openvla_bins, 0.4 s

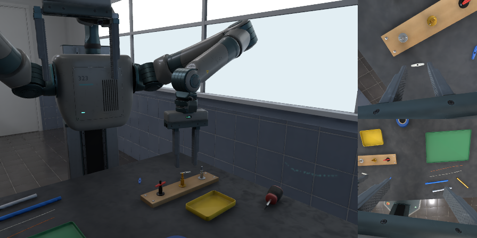R -207 -96 574, -1 98 22, -88 10 -46, 128. L 22 137 851, 0 98 22, -94 7 -32, 48. Camera 357, 0 -98 -22

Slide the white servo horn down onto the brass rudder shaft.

128 128 128 128 128 128 255 127 142 131 127 127 128 96
